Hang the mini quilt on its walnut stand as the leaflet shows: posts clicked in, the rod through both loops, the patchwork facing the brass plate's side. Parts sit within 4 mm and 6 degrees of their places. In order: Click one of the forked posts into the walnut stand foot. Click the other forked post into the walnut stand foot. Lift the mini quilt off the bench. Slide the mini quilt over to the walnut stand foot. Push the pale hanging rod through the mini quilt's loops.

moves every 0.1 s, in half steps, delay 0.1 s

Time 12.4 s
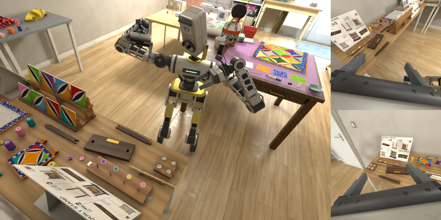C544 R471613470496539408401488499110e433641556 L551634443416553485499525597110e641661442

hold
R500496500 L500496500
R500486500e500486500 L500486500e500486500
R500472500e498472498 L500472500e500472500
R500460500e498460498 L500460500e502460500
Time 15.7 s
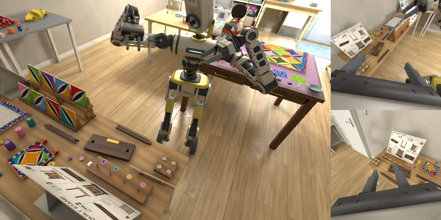C544 R467604458516555418405484472044e429624544 L551599443416553485499525597110e641626442

R482594456519472508500
R482596456519472508500
R480594455519474508500
R480594457519474508500e499506473
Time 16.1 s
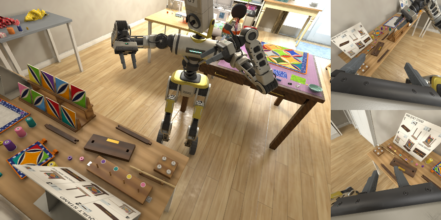C544 R463624448528567431415485450044e430630542 L551599443416553485499525597110e641626442

R482594458519474508500
R486596457519472508500
R488596457517474507500
R490596459517476507500
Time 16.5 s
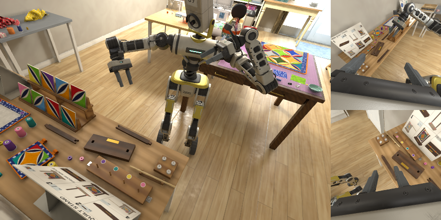C544 R459647438538578450429489431044e431638529 L551599443416553485499525597110e641626443

R490596459517476507500
R490596459517476507500
R492596460515478507500
R495590462513480507500
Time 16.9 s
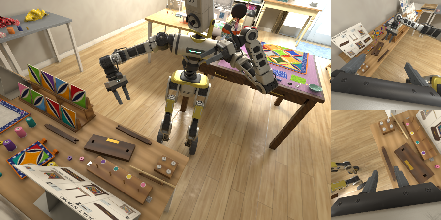C544 R457665430541584465441495419044e435644518 L551599443416553485499525597110e641626443

R498584467511484506500
R501568474509488506500
R504552480506492503500
R504532489502496502500
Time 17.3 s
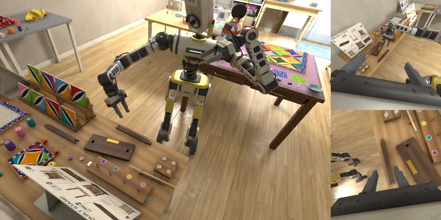C544 R457682424541588477451500413044e440649508 L551599443416553485499525597110e641626443

R503518494
hold
hold
hold
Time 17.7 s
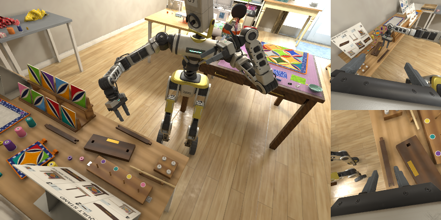C544 R458685422541588477452500412044e442650506 L551599443416553485499525597110e641626443

R500500500
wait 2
R504508499
R509518496
R518534491
R523546488
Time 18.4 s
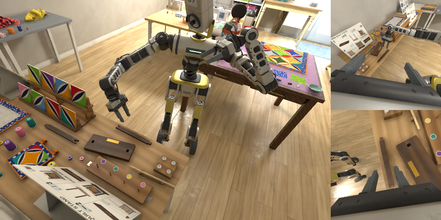C544 R459688422541588477452500412044e443652505 L551599443416553485499525597110e641626443

R529560485500498500500
R532566484
R532566484
R527560485
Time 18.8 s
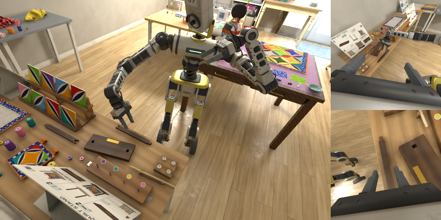C544 R465699419541588478452500412044e446655503 L551599443416553485499525597110e641626443

R525550487500500500500
R521544488
R516536491
R511526494
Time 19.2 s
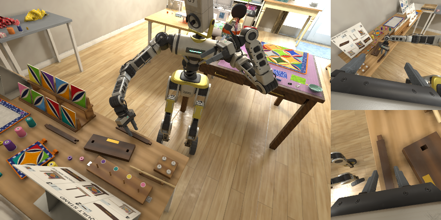C544 R470710416541588478453500412044e451659500 L551599443416553485499525597110e641626443

R509516498
R505510497
hold
hold
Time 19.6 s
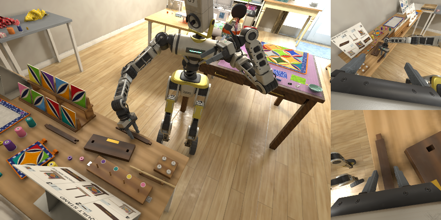C544 R472715415541588478453500412044e453661499 L551599443416553485499525597110e641626443

hold
R500500500
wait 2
R500500500500500500460
R500500500500500500460
R500500500500500500460
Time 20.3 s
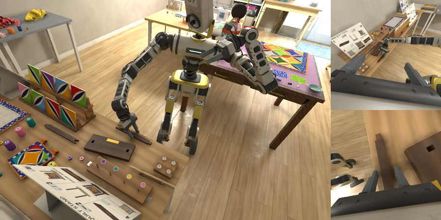C544 R472715415541588478452500412027e453661499 L551599443416553485499525597110e641626443

R500500500500500500490
R500500500500500500490
R500500500500500500490
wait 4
R500494500
R500484500
R502466502
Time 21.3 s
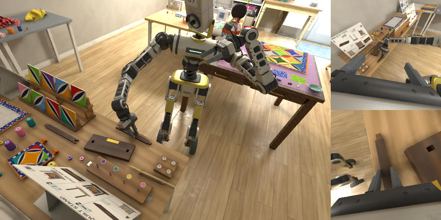C544 R472714415541588478453500412025e453661499 L551599443416553485499525597110e641626443

R503450505e489492506
R505434515e483490513
R509424526
R514418541
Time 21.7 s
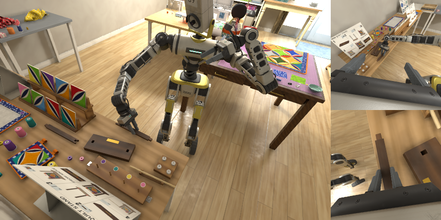C544 R473704416541588477452500412025e450659501 L551599443416553485499525597110e641626443

R518420552502500498500
R522430557502502498500
R520444553
R515460540
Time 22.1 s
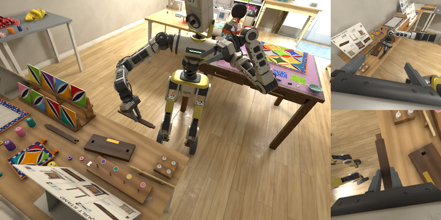C544 R476688426541588477452500413025e443655509 L551599443416553486499525597110e641626443

R509474526
R504488511
hold
R500500500
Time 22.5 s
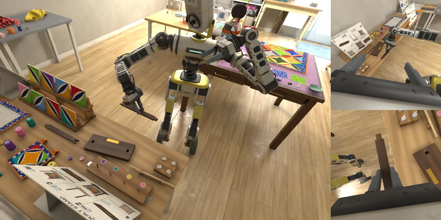C544 R478682433541588478451500413025e440653513 L551599443416553485499525597110e641626443

hold
hold
B506500503
B517500508
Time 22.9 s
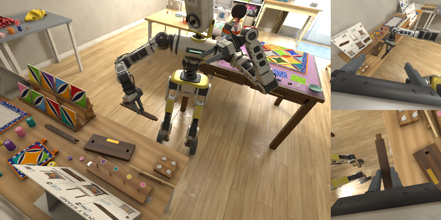C544 R478682433541588478452501413025e441653513 L551599443416553485499525597110e641626443

R501500496502500500500 B530500513
R499502496 B542501518
B551501523
R500502498 B558501527
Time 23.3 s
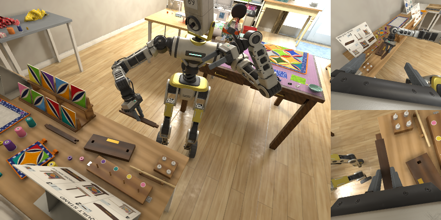C544 R480682416542588480455501411025e439653497 L553599430417553482495525597110e642626434

B563502529
L500500498 B566502530
R502500498 B566502530
B564502528
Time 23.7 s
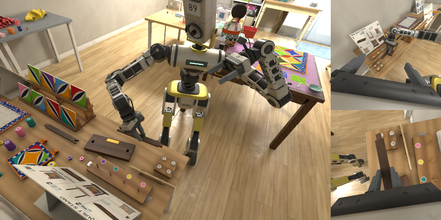C544 R486682382544589484463501407025e438653461 L557599402419553475486525596110e646626416

B559501526
B551501523
R500498502 B541501519
B531501514
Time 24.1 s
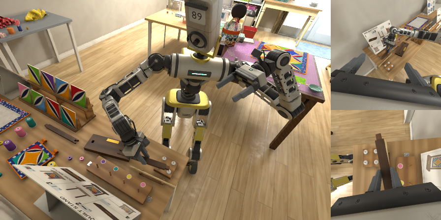C544 R493682353545589487470501405025e440653427 L562599378421553469479525595110e650626398

R499498504 B519500509
hold
B501500498
B502500494
